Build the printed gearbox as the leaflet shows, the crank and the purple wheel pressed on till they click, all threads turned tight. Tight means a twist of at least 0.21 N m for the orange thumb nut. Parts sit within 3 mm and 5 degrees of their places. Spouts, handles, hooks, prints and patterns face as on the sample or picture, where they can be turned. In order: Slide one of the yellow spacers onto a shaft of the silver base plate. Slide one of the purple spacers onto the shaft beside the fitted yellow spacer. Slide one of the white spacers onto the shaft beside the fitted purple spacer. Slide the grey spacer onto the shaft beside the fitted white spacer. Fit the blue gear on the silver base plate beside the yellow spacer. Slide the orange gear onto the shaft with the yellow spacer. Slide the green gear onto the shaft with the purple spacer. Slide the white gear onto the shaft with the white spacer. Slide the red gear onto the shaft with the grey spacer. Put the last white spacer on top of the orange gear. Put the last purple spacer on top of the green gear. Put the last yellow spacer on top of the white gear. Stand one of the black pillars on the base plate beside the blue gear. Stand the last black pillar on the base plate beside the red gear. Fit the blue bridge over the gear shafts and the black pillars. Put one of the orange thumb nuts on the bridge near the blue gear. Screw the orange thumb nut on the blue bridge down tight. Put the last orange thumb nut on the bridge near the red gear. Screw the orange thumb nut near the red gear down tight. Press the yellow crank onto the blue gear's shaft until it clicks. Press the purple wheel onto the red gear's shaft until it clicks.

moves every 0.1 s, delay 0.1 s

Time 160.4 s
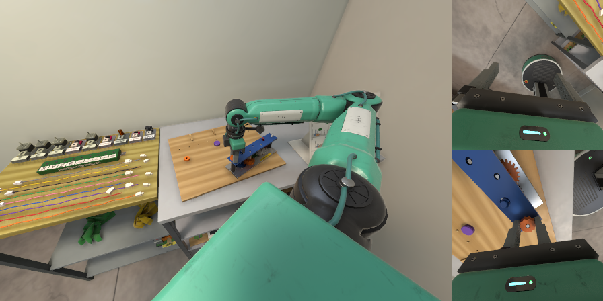C544 R508620361501600500522500403029e601560357 L361582260501600500569500572110e357537167 E454544

hold
R500499499500486500500
R500499499500463500500
R500499499500448500500
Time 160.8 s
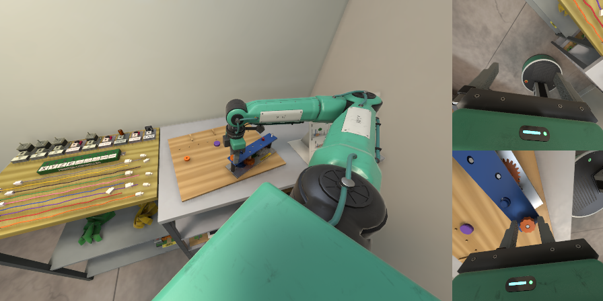C544 R508620361501600500530500405039e601560357 L361582260501600500569500572110e357537167 E454544

R500499499500444500500
R500499499500443500500
R501499499500443500500
R501500499500443500500
